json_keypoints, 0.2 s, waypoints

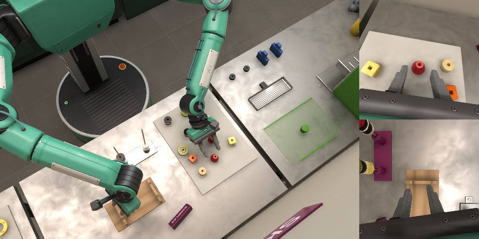R 755 -266 912, 2 -34 -94, -100 -8 1, 30. L 787 123 836, 71 -7 -71, -10 -99 0, 45. Base. Camera 956 -197 1936, -29 26 -92, 63 78 2
{"right": {"points": [752.4, -224.4, 1025.2, 779.8, -263.6, 912.3, 730.1, -267.5, 912.6]}, "left": {"points": [702.8, 131.1, 920.8, 784.2, 90.6, 836.0, 790.7, 155.2, 836.2]}, "base": [0.0, 0.0, 0.000]}

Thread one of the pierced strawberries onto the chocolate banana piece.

{"right": {"points": [752.6, -224.4, 1025.1, 779.9, -263.5, 912.2, 730.2, -267.4, 912.6]}, "left": {"points": [720.8, 129.6, 902.6, 802.1, 90.5, 817.7, 808.4, 152.2, 817.9]}, "base": [-0.1, 0.1, 0.000]}
